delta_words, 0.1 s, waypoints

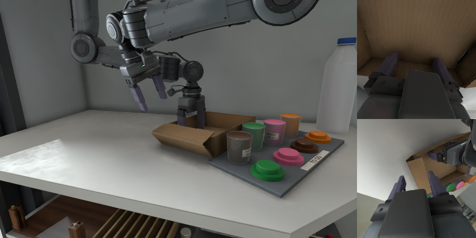R -77 108 606, 27 94 21, 73 -34 59, 63. L 43 242 730, 0 100 0, -69 0 -72, 94. Base. Camera 265, -1 27 96, 100 3 0

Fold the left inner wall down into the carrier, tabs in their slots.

R left 1 up 1 tipaway 0 L left 16 up 2 away 6 cw 2 B500500500
